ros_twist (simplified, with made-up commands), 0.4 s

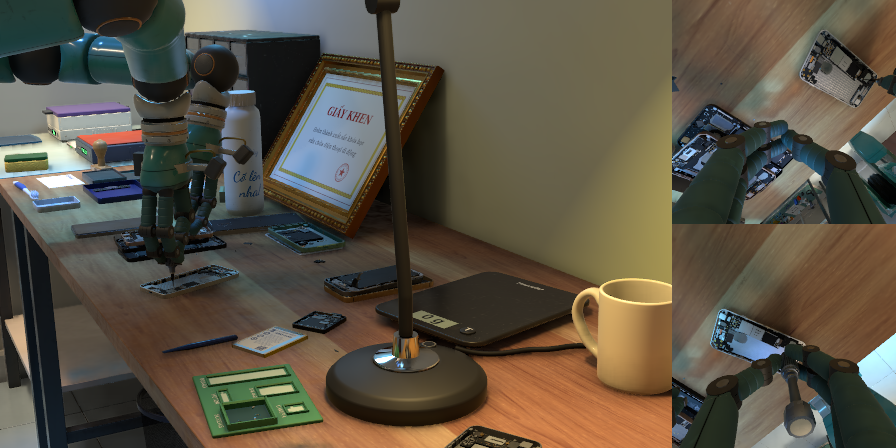R 500 -91 57, 0 0 -100, -69 -72 0, 3, tips 0 -9 145, 12 9 146, -12 13 145. L 562 49 56, -29 -12 -95, -70 -65 29, 0, tips 0 6 145, 12 -4 146, -12 -3 146. Base. Camera 172 -1256 391, 43 87 -25, 90 -45 -2

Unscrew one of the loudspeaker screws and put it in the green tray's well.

right_twist: {linear: {x: 0.001, y: 0.001, z: -0.004}, angular: {x: 0.00, y: 0.00, z: 0.00}}
right_gripper: {position: 0.000}
right_thumb: {thumb_x: 0.000, thumb_y: -0.003, thumb_z: 0.000}
right_index: {index_x: 0.000, index_y: 0.000, index_z: 0.000}
right_middle: {middle_x: 0.000, middle_y: 0.000, middle_z: 0.000}
left_twist: {linear: {x: 0.000, y: 0.000, z: 0.000}, angular: {x: 0.00, y: 0.00, z: 0.00}}
left_gripper: {position: 0.000}
left_thumb: {thumb_x: 0.000, thumb_y: 0.000, thumb_z: 0.000}
left_index: {index_x: 0.000, index_y: 0.000, index_z: 0.000}
left_middle: {middle_x: 0.000, middle_y: 0.000, middle_z: 0.000}
cmd_vel: {linear: {x: 0.000, y: 0.000}, angular: {z: 0.000}}
